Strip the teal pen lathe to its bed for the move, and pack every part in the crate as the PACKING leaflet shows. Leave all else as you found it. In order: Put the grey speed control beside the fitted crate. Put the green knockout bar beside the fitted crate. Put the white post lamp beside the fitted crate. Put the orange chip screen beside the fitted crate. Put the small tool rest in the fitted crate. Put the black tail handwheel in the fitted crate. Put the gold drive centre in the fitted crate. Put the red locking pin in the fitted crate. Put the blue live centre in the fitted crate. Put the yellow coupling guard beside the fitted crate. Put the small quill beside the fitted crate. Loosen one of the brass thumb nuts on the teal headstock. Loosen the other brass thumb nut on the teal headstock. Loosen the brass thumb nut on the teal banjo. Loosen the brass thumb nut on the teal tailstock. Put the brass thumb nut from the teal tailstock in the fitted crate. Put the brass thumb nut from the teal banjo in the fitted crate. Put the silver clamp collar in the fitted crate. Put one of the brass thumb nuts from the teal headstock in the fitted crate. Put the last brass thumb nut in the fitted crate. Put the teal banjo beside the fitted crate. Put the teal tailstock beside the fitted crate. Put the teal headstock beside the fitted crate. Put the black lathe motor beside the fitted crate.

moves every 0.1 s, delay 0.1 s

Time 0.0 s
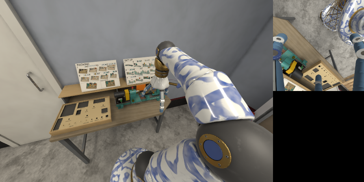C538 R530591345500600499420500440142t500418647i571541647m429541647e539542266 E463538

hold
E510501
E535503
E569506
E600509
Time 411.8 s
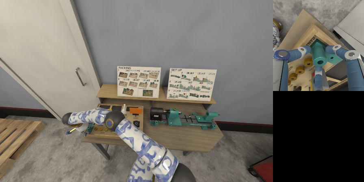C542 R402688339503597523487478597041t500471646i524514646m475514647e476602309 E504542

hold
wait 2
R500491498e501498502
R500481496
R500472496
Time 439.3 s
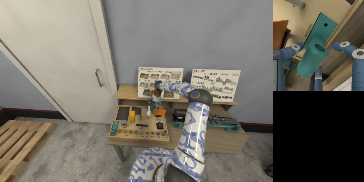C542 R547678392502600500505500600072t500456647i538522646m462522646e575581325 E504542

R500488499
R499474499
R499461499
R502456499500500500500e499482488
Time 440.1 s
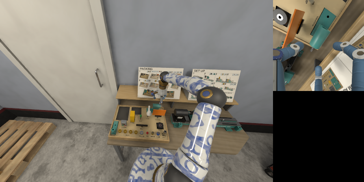C542 R555655390502600501505499600075t500454646i539523646m461523646e577571316 E504542

R555498486t500484500i515508500m485508500e524498479
R555499486i511506500m489506500
R556499485
R556498485500500500500t500498500
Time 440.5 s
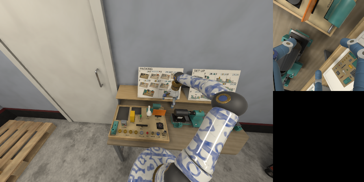C542 R578654384501600500505499600109t500437646i554531647m446531647e587569307 E504542

R555498486i501501500
R555498486e520508485
R555499485499500500500
R555499485
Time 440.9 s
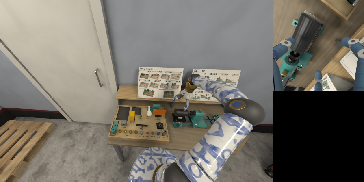C542 R602653378500600501505499600111t500436646i555532647m445532647e596570300 E504542

R555498486500500500500
R554499486
R548506487e515516494
R540513489e514518497
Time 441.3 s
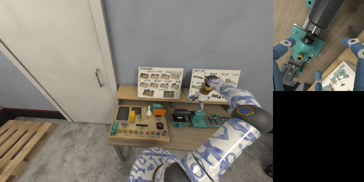C542 R625653372500600500505500600111t500436646i555532647m445532647e602575295 E504542

R524516494e510514500
R510516498
R502510500
R500504500
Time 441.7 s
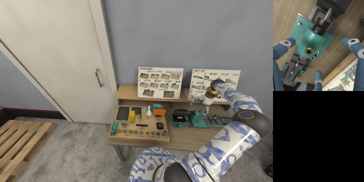C542 R634659370500600500505500600111t500436646i555532647m445532647e607581295 E504542

R499500500500500500500
hold
R500500500
R502506500
R503514500500501500500
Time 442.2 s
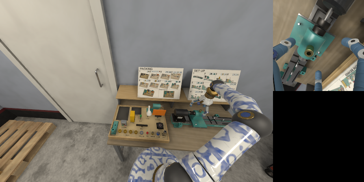C542 R634661370500600500505500600111t500436646i555532647m445532647e607582295 E504542

R502517501
R501517500501500501500
R501515500
R501512500
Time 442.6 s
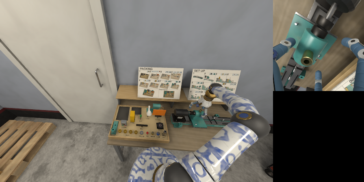C542 R635667370499600501505499600111t500436646i555532647m445532647e608584295 E504542

hold
R499502500
hold
Rt500506500i496498500m505498500
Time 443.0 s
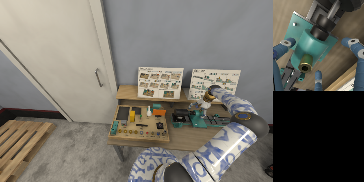C542 R635670370499600501505499600111t500436646i555532647m445532647e609586296 E504542

hold
Ri496498500m505497500
Ri496498500m504497500
Ri496498500m504497500
Rt500501500i496497500m505497500
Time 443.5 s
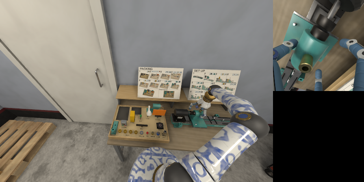C542 R635670370499600501505499600100t500442646i551530647m450529646e609586296 E504542

Rt500503500i496497500m505497500
Rt500504500i496497500m505497500
Rt500504500i496498500m505497500
Rt500499500i496498500m504498500
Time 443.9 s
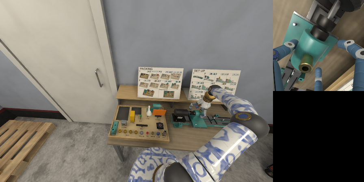C542 R635670370499600501505499600091t500444646i546526647m456525646e609586296 E504542

Rt500498500i496498500m504498500
Ri496498500m504498500
Ri496498500m504498500
Ri496498500m504497500
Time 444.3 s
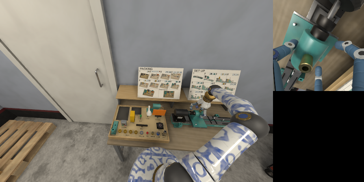C542 R635670370499600501505499600085t500443646i542524647m461523646e609586296 E504542

Ri496497500m504497500
Ri496497500m504498500
Ri496497500m504498500
Ri495498500m504498500
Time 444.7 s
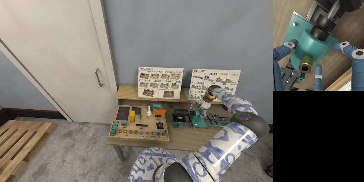C542 R635670370499600501505499600077t500442646i537521647m466520647e609586296 E504542

Ri495498500m504498500
Ri495498500m504498500
Ri495497500m504498500
Ri495497500m504497500
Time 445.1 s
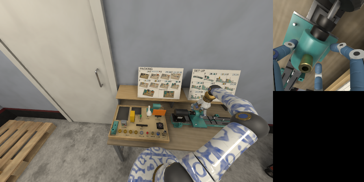C542 R635670370499600501505499600069t500442646i531518647m470517647e609586296 E504542

Ri496497500m504497500
Ri495497500m504498500
Ri495497500m504498500
Ri495497500m504498500
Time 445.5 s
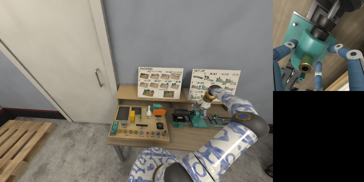C542 R635670370499600501505499600062t500442646i526515647m474515647e609586296 E504542

Ri495497500m504498500
Ri495497500m504498500
Ri495497500m504498500
Ri495497500m504497500
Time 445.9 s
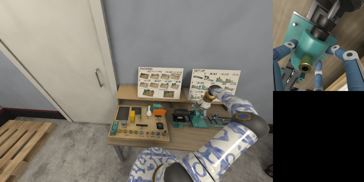C542 R635670370499600501505499600054t500442646i520512647m479512647e609586296 E504542

Ri495497500m504497500
Ri495497500m504497500
Ri495497500m505498500
Ri495497500m505498500
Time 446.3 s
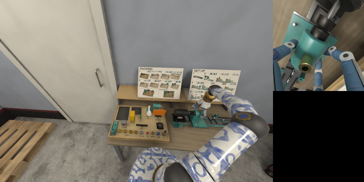C542 R635670370499600501505499600046t500442646i515508647m483509647e609586296 E504542

Ri495497500m505498500
Ri495497499m505497500
Ri494496499m505497500
Ri494496499m505497500
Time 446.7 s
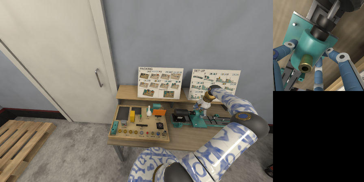C542 R635670370499600501505499600038t500442646i509506647m490506647e609586296 E504542

Rm505497499
Rt500508500i492495495m507495496
Rt500522498i478486483m521487484
Rt500535494i467480468m532481469
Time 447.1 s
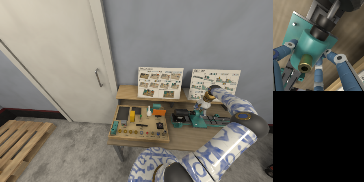C542 R635670370499600501505499600032t500444646i506505647m493505647e609586296 E504542

Rt500538492i465478463m535479464
Rt500538491i465478463m535479464
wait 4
R500497500
hold
R500495500
R500493500
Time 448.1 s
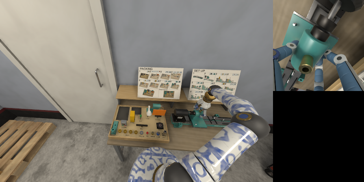C542 R635670370499600501505499600028t500447646i504505646m494505646e609586295 E504542

R500485500m535478464
R500476500
R499473499
R499471499
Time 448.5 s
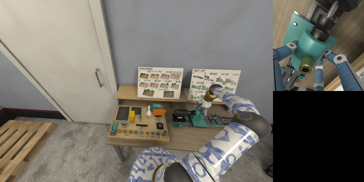C542 R635666370499600502505498600028t500447646i504505646m494505646e608584294 E504542

R500478500
hold
hold
hold
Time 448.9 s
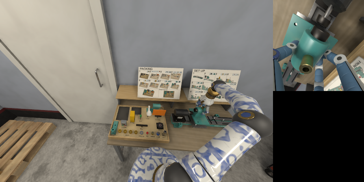C542 R635660370499600502505498600028t500447646i504505646m494505646e607581294 E504542

R499495498
hold
R499488499
R499477499e498497501
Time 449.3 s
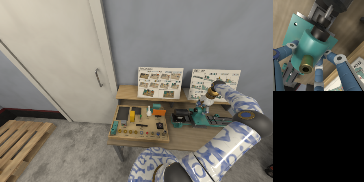C542 R635660370499600502505498600028t500447646i504505646m494505646e607581294 E504542

R499462499
R499449498498500500500
R496440499
R492439499
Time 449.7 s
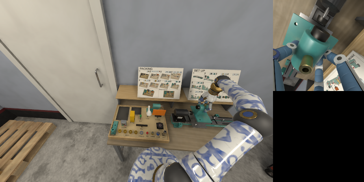C542 R635648370499600502505498600028t500448646i504505646m494505646e604578294 E504542

R483443500
R470450502
R457463504e484481497
R449478505e485482494
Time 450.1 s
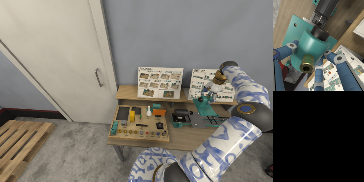C542 R626624371499600502505498600028t500448646i504505646m494505646e596567294 E504542

R446490504499500500500
R444497505
R443500505
R443500505
